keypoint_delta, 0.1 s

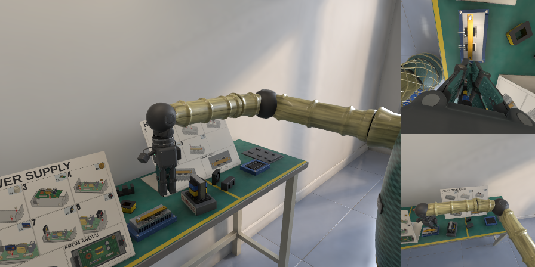R -116 449 760, 1 100 -2, -42 3 91, 8. Base. Camera 566, -1 33 94, 100 2 0

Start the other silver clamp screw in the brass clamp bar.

R500506499496501507502500494 B500500500
